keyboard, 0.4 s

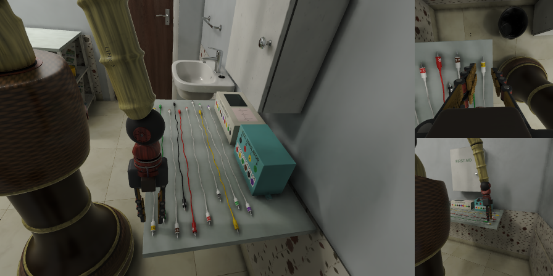R -97 542 343, 3 99 -13, -98 0 -19, 34. Base. Camera 604, 7 60 80, 99 -11 0

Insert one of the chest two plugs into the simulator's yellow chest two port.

> d1 f31 w4 x15
